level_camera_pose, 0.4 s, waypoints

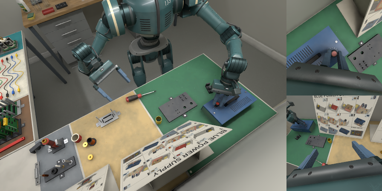R -155 490 337, 61 64 -47, -60 -1 -80, 110. L 320 645 326, -11 93 -35, -95 1 32, 21. Base. Camera 747, -8 85 52, 100 9 0
R461622334561564453440499420110 L580661332489593465405501532021 B500500500

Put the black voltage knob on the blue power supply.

L580664331489593465405501532000
